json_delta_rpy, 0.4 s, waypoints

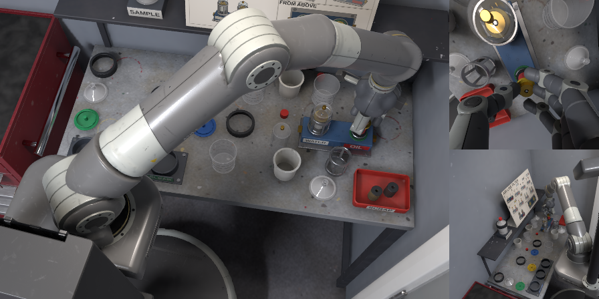R 501 -512 124, 6 -2 -100, 94 -34 6, 19, tips 0 -18 175, 30 8 175, 0 24 179, -30 10 175. Base. Camera -183 -330 1199, 43 12 -90, 24 -97 -1

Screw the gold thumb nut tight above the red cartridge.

{"arm": {"rotation": {"roll": -0.4, "pitch": 0.5, "yaw": -48.9}, "grip": 0.03, "thumb": {"thumb_x": 0.0, "thumb_y": 12.8, "thumb_z": -5.8}, "index": {"index_x": 0.0, "index_y": -0.1, "index_z": 0.0}, "middle": {"middle_x": 0.0, "middle_y": -18.3, "middle_z": -5.7}, "ring": {"ring_x": 0.0, "ring_y": -1.0, "ring_z": 0.0}}, "base": {"forward": 0.0, "left": -0.1, "turn_left": 0.0}}
